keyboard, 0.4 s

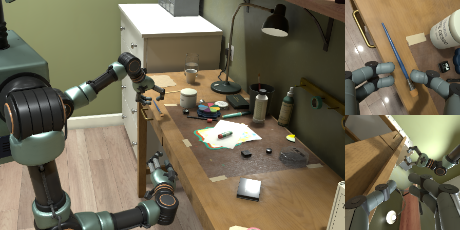R -7 739 1182, -5 -8 100, -77 -64 -9, 19, tips 0 -19 146, 12 17 146, -12 18 147. L -50 698 1583, 41 83 38, 91 -35 -23, 22, tips 0 20 130, 12 -19 131, -12 -19 131. Camera 741, 2 43 90, 100 -4 0

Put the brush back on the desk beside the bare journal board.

R> x1 L> a6 f1 i11 e9 l4
